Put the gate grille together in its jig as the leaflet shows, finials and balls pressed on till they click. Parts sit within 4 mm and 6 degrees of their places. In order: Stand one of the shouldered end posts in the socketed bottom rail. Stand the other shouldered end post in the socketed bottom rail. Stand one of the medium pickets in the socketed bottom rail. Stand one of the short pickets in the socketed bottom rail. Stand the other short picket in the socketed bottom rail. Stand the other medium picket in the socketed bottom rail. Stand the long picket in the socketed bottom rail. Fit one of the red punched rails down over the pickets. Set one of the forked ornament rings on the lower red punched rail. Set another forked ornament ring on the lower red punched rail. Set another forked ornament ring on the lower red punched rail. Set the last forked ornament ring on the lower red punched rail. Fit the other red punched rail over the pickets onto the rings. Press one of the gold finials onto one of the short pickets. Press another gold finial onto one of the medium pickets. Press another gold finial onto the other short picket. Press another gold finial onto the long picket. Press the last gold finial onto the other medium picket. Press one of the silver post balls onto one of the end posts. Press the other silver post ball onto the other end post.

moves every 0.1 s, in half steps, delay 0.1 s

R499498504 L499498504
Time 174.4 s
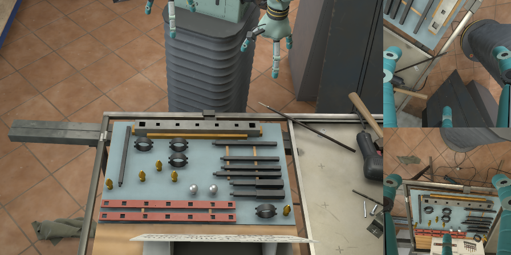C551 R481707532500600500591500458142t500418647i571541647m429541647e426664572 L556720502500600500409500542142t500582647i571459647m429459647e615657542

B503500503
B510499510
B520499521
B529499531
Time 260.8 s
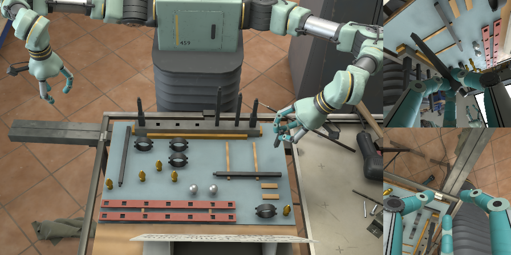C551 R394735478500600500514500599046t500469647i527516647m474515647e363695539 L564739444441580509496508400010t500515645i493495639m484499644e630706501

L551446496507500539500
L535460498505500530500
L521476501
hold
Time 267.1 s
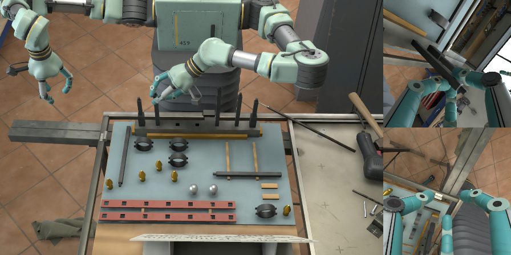C551 R394735478500600500514500599046t500469647i527516647m474515647e364694539 L470750485429569487477459412015t500519645i494493639m481498645e577701468

Li531490506m496492501
Lt500506501i534489506m497492501
Lt500500501i518495504m499495501
Li505501502m500497501
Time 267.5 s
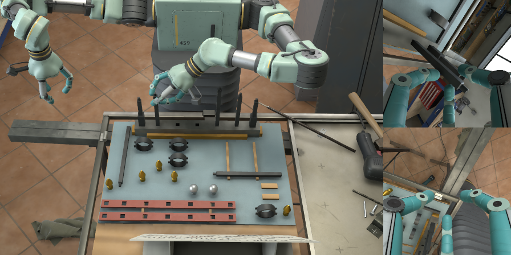C551 R394735478500600500514500599046t500469647i527516647m474515647e364694539 L470750485429569487477459412038t500528646i524484645m477489646e577701468

L503498506i497504501
L504498507m500499500
Li497502500
hold
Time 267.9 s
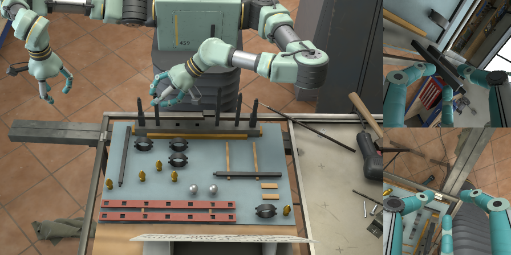C551 R394735478500600500514500599046t500469647i527516647m474515647e364694539 L470750485429569487476459412037t500527647i524486647m477487647e577701468

hold
L502484504
L503470503
L504444501
L508430497501500499500t500495500i496502500m503501500
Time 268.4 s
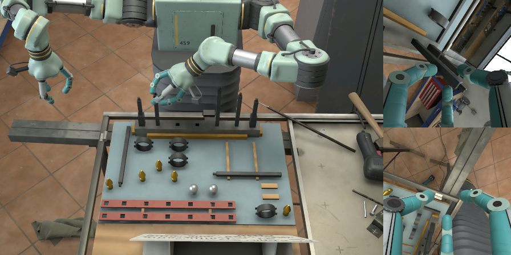C551 R394735478500600500514500599046t500469647i527516647m474515647e364694539 L470747485429569487477459412036t500526647i523487647m477487646e578698469

L519432485504498493500t500495498i495503498m504502498
L535448472507494487500t500487495i485509493m515509493e530444526
L557480452512490478500t500497499i497502499m503501499
L576510437516488471500t500492497i490506496m510506496
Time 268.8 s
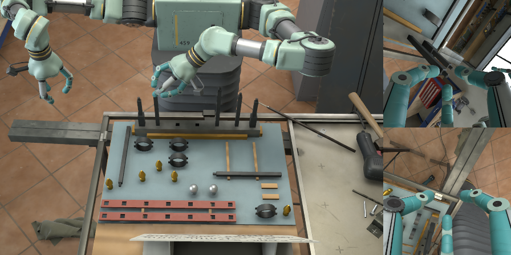C551 R394735478500600500514500599046t500469647i527516647m474515647e364694539 L474738482432572487476462411018t500518644i514492643m485492643e582690473

L590534425519486465500t500505503i506496504m494497504
L595546419519484463500
L595552419517482461500t500506503
L594556421517482461500
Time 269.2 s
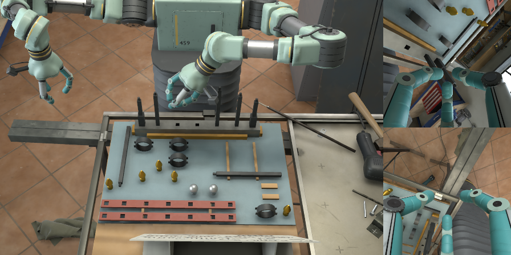C551 R394735478500600500514500599046t500469647i527516647m474515647e364694539 L487744470448585490478475406024t500520646i517490646m483490646e589689475

L591562424516482460500
L588568424516482460500
L587574425513480460500
L586576427513480460500
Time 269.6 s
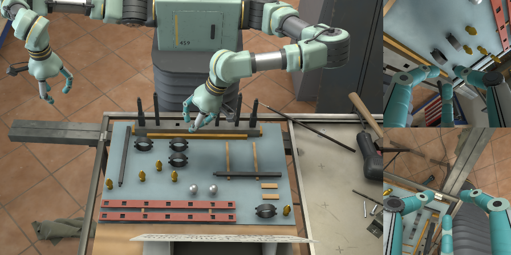C551 R394735478500600500514500599046t500469647i527516647m474515647e363695539 L502754457468595494484488402027t500522647i519489647m481490646e590690475

L584578428510480460500
L581574431510480460500
L570566440507482466500
L558552450505486472500
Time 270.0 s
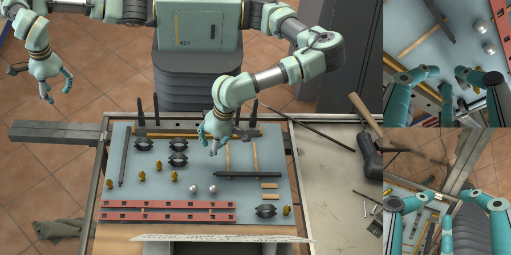C551 R394735478500600500514500599046t500469647i527516647m474515647e363695539 L516767445490599498493498400027t500522647i519489647m481489646e585692473

L539534471504490481500
hold
L508504497
L504498501499500499500
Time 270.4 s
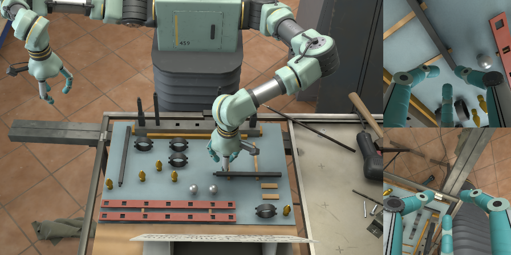C551 R394735478500600500514500599046t500469647i527516647m474515647e363695539 L522773440500600501498501400027t500522647i519489647m481489646e583693471

hold
hold
L501508501
L501520501
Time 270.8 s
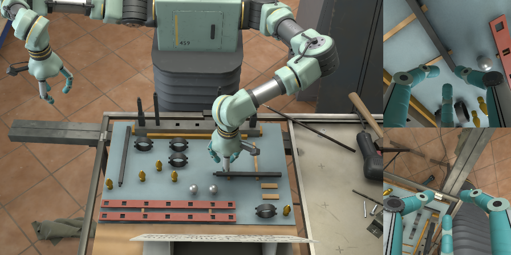C551 R394735478500600500514500599046t500469647i527516647m474515647e363695539 L522773440500600500498500400027t500522647i519489647m481489646e582693471

L503536503
L503544503e494524492
L503546503
L503542503
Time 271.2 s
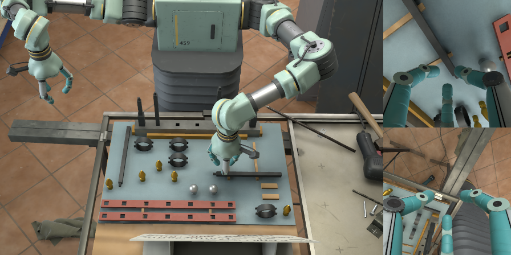C551 R394735478500600500514500599046t500469647i527516647m474515647e363695539 L522779440500600500498500400027t500522647i519489647m481489646e582697470

L503534503
L502526504t500495500i497502500m503501500
L500516503i496503500m504502500
Lt500495500
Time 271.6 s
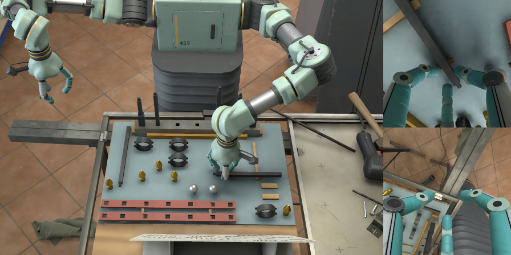C551 R394735478500600500514500599046t500469647i527516647m474515647e363695539 L522784440500600500498500400025t500520647i518489647m482490646e581699469

L501504501t500501500i496503500m504502500
Li495503500m504502500
Lm504503500
Li495503500m504503500
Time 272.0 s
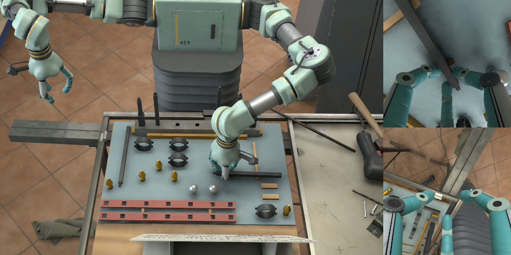C551 R394735478500600500514500599046t500469647i527516647m474515647e363695539 L523784440501600500499500400020t500519647i516491647m486492647e581699469

Li494503500m505503500
Lm505503500
Li493504499m505503500
Lm506504499
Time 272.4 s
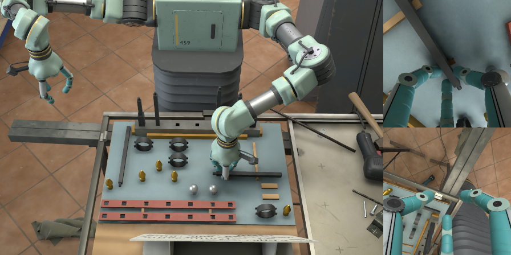C551 R394735478500600500514500599046t500469647i527516647m474515647e364695539 L523784440501600500499500400017t500520647i515491648m490494647e581699469

Li492505498m506504499
hold
L500500500499500504500
L504486501499500507500i493504499m501502499
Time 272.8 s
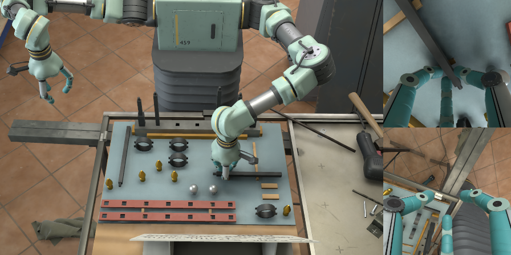C551 R394735478500600500514500599046t500469647i527516647m474515647e364695539 L523784440501600500498500400011t500521647i512493647m495495648e581699469

L510466501499500510500
L517442502499500513500i494503499
L524426504499500513500t500492497i492504495m508506495
L530418503500500514500t500482491i481511485m521513484
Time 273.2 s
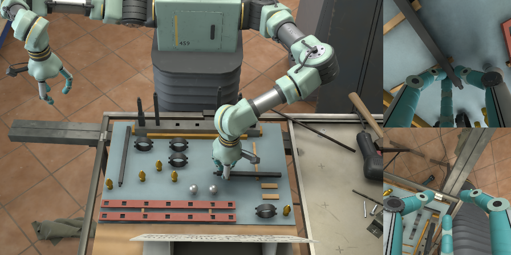C551 R394735478500600500514500599046t500469647i527516647m474515647e363695539 L523779440496600500498500400008t500521647i507496648m494496648e587697472

L537416502500500514500t500474485i471516474m532518472
L544416500500500514500t500478486i469515472m533516470
L554416501500500514500t500502503i498498502m501497501
L564416502499500516500t500503504i498497502
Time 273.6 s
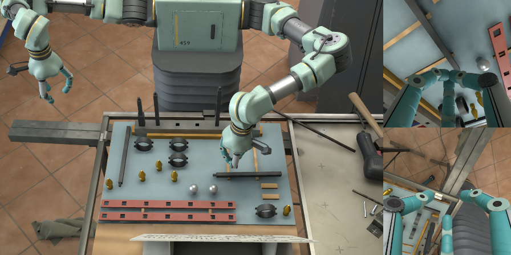C551 R394735478500600500514500599046t500469647i527516647m474515647e363695539 L529766440488599500498500400000t500511643i506501644m496501645e596692477

L575418502501500517500m501497501
L584422502501500520500t500498502
L589430502501500525500t500496500
L589440502501500531500t500495500
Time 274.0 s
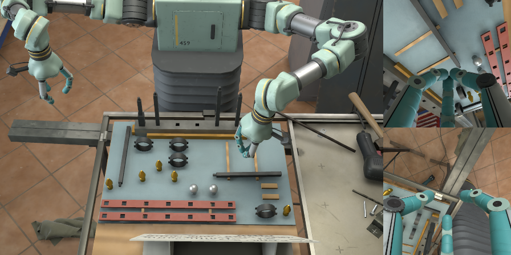C551 R394735478500600500514500599046t500469647i527516647m474515647e363695539 L540754440479598500498500400001t500512647i507497648m494498648e609689486

L586448502500500538500t500494500
L582454500500500544500t500494500
L579452500500500550500t500497499i496502498m505502498
L576444501502500551500t500495497i492504496m508504496
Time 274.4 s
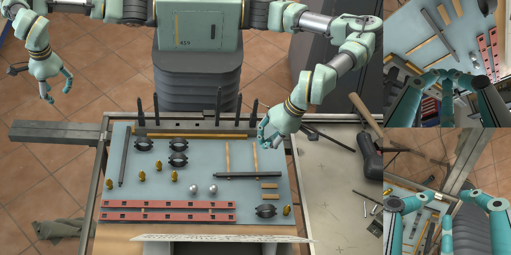C551 R394735478500600500514500599046t500469647i527516647m474515647e363695539 L553745440459591500499499400000t500508648i507496648m493497648e623695496

L575430502500500552500i493504496m507504496
L572420502502500551500i492504496m507504496
L567418502500500547500i493504496
L557424501500500541500
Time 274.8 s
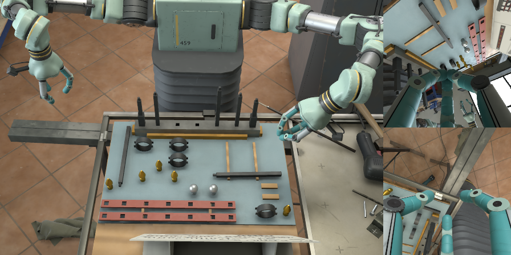C551 R394735478500600500514500599046t500469647i527516647m474515647e363695539 L564734439435576501499500400000t500508647i506496648m494497648e631701504

L541442503499500530500
L523466502499500518500
L509484503
Lm506504496
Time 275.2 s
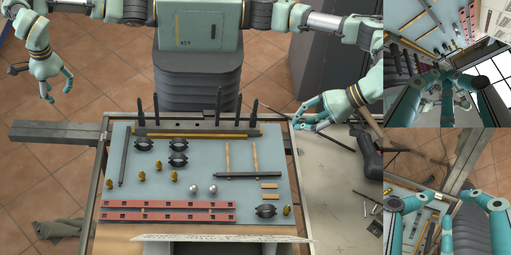C551 R394735478500600500514500599046t500469647i527516647m474515647e363695539 L570725439423564500499499400000t500508647i506497648m494497648e633702506

Li494504497
hold
Li494504496
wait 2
L497498503m506503496
hold
Lt500496498i495504497
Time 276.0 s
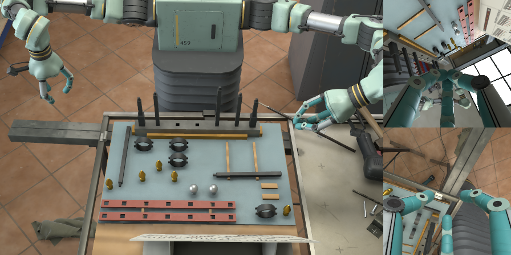C551 R394735478500600500514500599046t500469647i527516647m474515647e363695539 L570725439423564500499499400000t500508647i506497647m494497647e633702506

hold
Lm505504497
hold
L497500503501500499500m505503497
L482514502501500490500t500501498i500501498m500500498e490488490
L462532503501500482500t500509499i509496499m492495499
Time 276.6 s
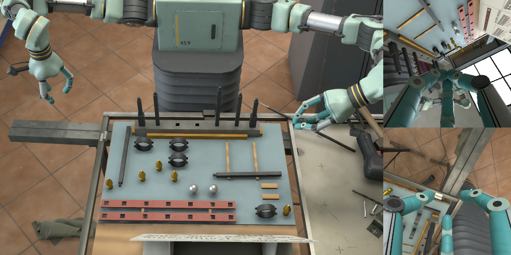C551 R394735478500600500514500599046t500469647i527516647m474515647e363695539 L570726439424564501499500400000t500509647i506497647m493497647e633702506

L436554503500500467500t500514499i514492499m486492499
L418572502500500459500i513492500
L404584503501498452500
L400590502500498450500m497498501
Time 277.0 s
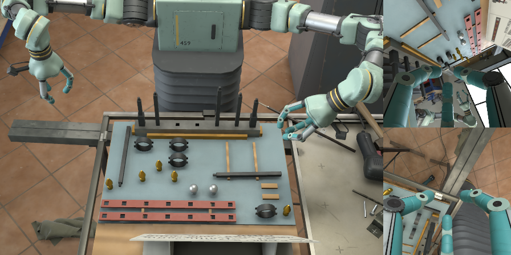C551 R394735478500600500514500599046t500469647i527516647m474515647e364695539 L559736439438578501499501400027t500522646i519490646m481490646e628699501

L397592502500498448500
L398592503500498448500
L397592504500498448500i499500501
L397592504498498449500t500499501m501500500
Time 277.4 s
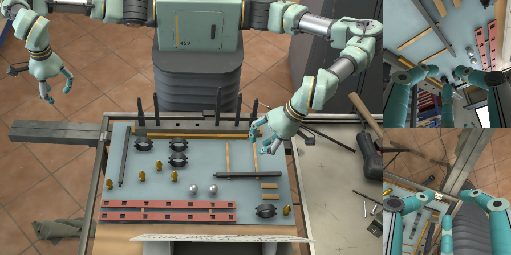C551 R394735478500600500514500599046t500469647i527516647m474515647e364695539 L543752439463593501500501400029t500523646i520489646m480489647e615694489

L398592503498498449500i499500500e356478411
L401590503500498450500e343486416
L414580501500498456500e345492428
L429566502500500465500
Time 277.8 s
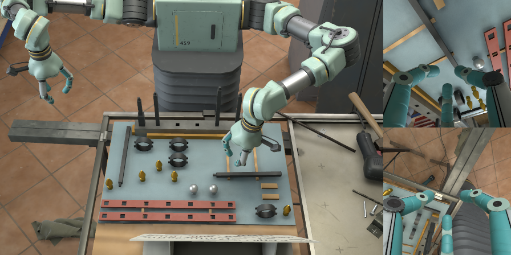C551 R394735478500600500514500599046t500469647i527516647m474515647e363695539 L527767439490599501502501400028t500522647i519489647m481489647e592691476

L456542503499500477500
hold
hold
hold
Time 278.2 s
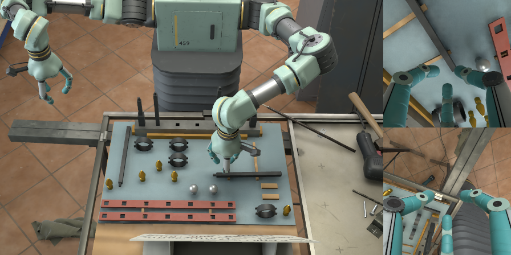C551 R394735478500600500514500599046t500469647i527516647m474515647e363695539 L522773439500600501502501400028t500522647i519489646m481489647e581691472

hold
hold
hold
hold
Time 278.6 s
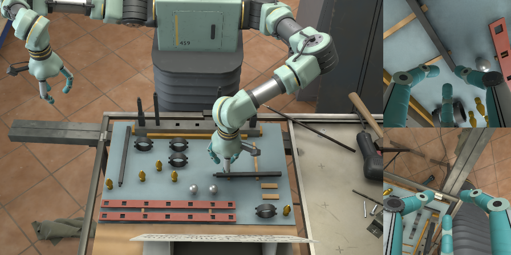C551 R394735478500600500514500599046t500469647i527516647m474515647e363695539 L522773439500600501502501400028t500522647i519489646m481489647e581691472

hold
hold
L504508501
L503520503
L503536503499500499500
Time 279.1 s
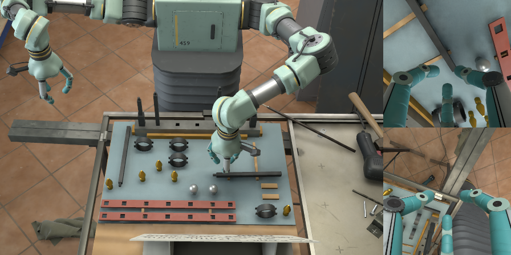C551 R394735478500600500514500599046t500469647i527516647m474515647e363695539 L522773439500600501502501400028t500522647i519489646m481489647e581692471

L503544503
L504546504
L504542504
L504534504
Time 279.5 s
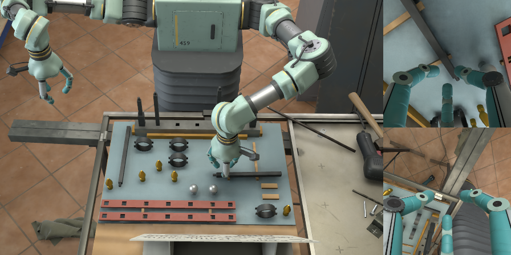C551 R394735478500600500514500599046t500469647i527516647m474515647e363695539 L522780439500600500502500400028t500522647i519489646m481489647e581696470

L503526503499500501500t500495500i497502500m505502500
L501516501t500494500i496502500
Lt500494499i496502500m505503499
L503504503t500500499i496502500m505503499
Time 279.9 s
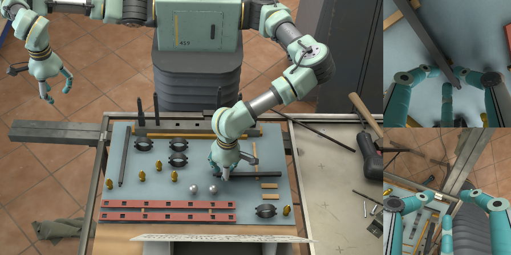C551 R394735478500600500514500599046t500469647i527516647m474515647e363695539 L522784439500600500502500400021t500518647i517490646m484491647e581698470

Lm505503499
L501504501i496502500m505503500
Li496502500m504503500
Li496502500m504503500
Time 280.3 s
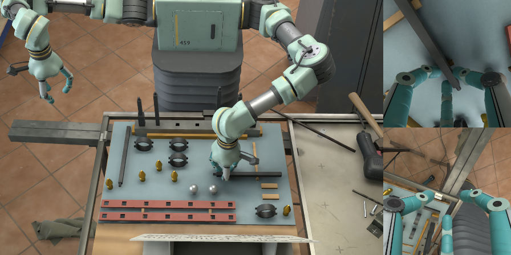C551 R394735478500600500514500599046t500469647i527516647m474515647e364695539 L523784440500600500502500400018t500519646i516491647m488492647e581698470

Li495502500m505504499
Li499500500m505504499
Lm506504499
Lt500495498i493504497m506504496
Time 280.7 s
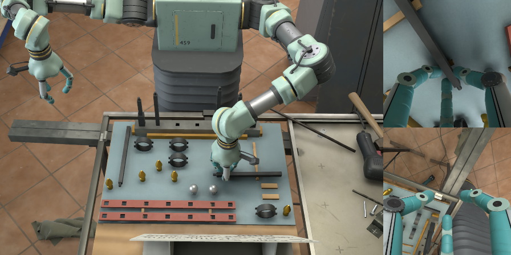C551 R394735478500600500514500599046t500469647i527516647m474515647e364695539 L523784439500600500502500400016t500520647i516491647m492494647e580698470

Lt500485493i480511489m518511487
L500502500t500476486i469518478m527517475
L501496501t500474484i472516477m527519473
L497492503t500475485
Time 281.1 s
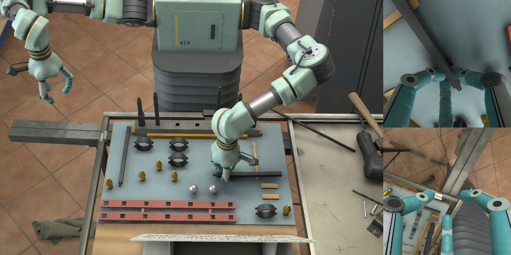C551 R394735478500600500514500599046t500469647i527516647m474515647e363695539 L522785439500600500502500400005t500517645i508495643m498495644e581699469

L489490503t500476486i475515479m526519475
L479492502
L473494502
L476496502t500487494i486508491m514510489
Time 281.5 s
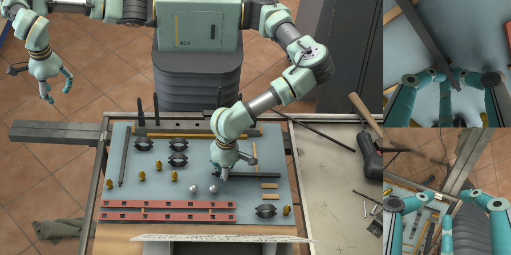C551 R394735478500600500514500599046t500469647i527516647m474515647e363695539 L520784439500600500502500400005t500517645i508495643m498495644e578698469

Lt500499500i499500500m500500501
Lt500501500i501499500m499499500
Lt500502500i502499500m498499500
Lt500503499i502499499m497499499
